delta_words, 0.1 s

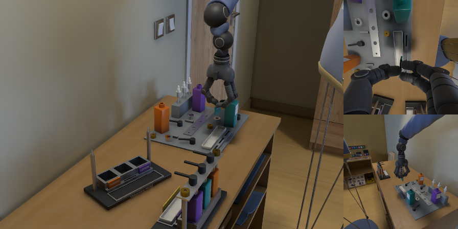R 189 670 1492, -1 100 1, 86 1 -51, 0, tips 0 -11 158, 15 9 160, -15 9 160. Base. Camera 841, 0 43 90, 100 -1 0

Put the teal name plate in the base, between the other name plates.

R left 38 up 13 near 35 tipaway 1 cw 1 tipright 1t500506496i500495497m500495497 B500500500
